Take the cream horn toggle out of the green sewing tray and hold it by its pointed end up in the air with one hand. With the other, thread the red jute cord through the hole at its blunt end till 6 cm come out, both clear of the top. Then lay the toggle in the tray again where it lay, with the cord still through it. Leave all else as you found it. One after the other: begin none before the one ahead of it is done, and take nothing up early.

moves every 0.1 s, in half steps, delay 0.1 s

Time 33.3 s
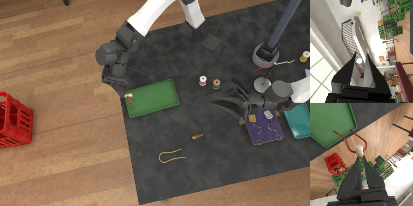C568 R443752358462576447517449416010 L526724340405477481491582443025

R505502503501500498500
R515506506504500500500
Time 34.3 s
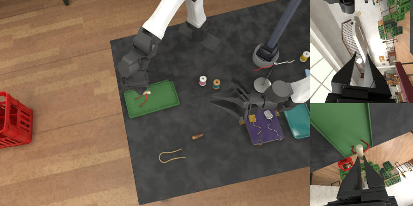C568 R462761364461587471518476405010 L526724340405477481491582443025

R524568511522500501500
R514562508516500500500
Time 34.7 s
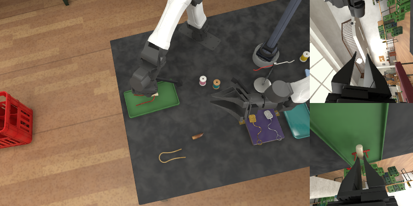C568 R467773366460590485518492402010 L526724340405477481491582443025

R500528500
R498520499
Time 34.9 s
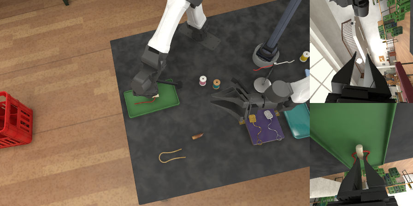C568 R467777366460591487519494402010 L526724340405477481491582443025

hold
hold
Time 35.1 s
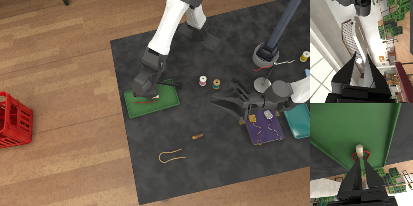C568 R467778366460590487518494402010 L526724340405477481491582443025

hold
R501506503502500501510
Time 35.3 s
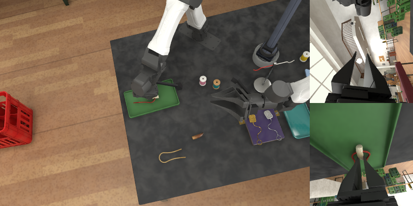C568 R467779366460590487518494402010 L526724340405477481491582443025

hold
hold
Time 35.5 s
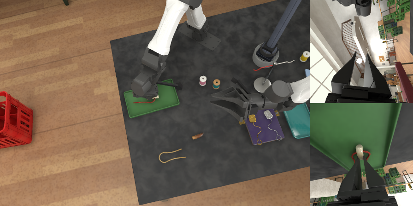C568 R467779366459590487518494402012 L526724340405477481491582443025

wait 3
R502498501
R502488501
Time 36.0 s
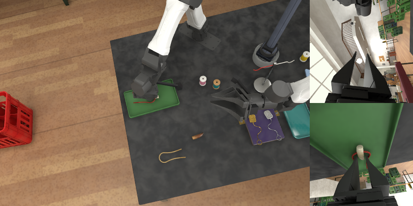C568 R467779366459590487518494402020 L526724340405477481491582443025

R504470505
R505450507
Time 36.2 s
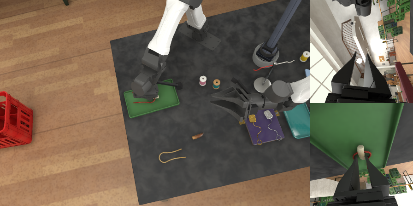C568 R467778367460591488518495402020 L526724340405477481491582443025

R510428515
R516416521
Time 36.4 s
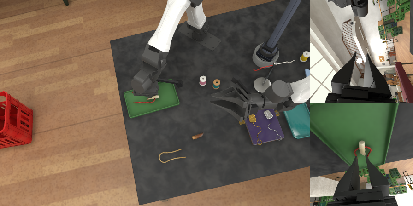C568 R468773368460591488518495402020 L526724340405477481491582443025

R522414526
R521424528
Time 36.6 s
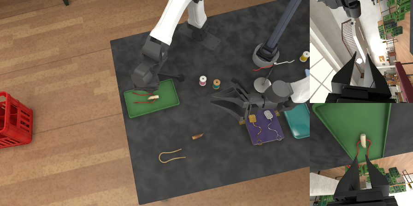C568 R470765370460591487518494402020 L526724340405477481491582443025

R518442524
R512462516
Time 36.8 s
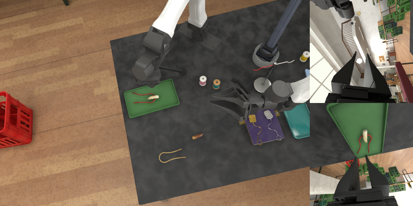C568 R472758373460591487519494402020 L526724340405477481491582443025

R505480507
hold
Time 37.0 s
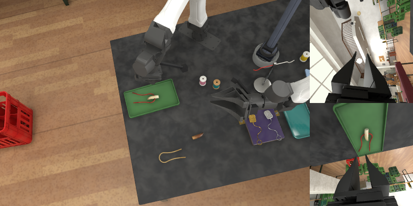C568 R473755374460591488518495402020 L526724340405477481491582443025

R501492498
hold
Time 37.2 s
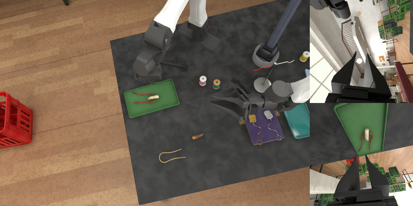C568 R473755375460591488519495402020 L526724340405477481491582443025

R500494500
hold
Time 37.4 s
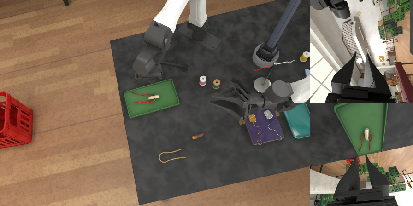C568 R473755374460591488519495402020 L526724340405477481491582443025

hold
hold
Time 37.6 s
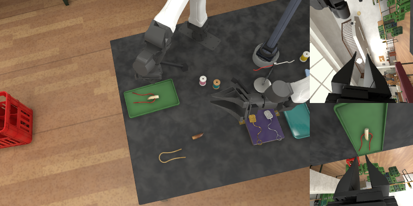C568 R473755374460591487519495402020 L526724340405477481491582443025

hold
hold
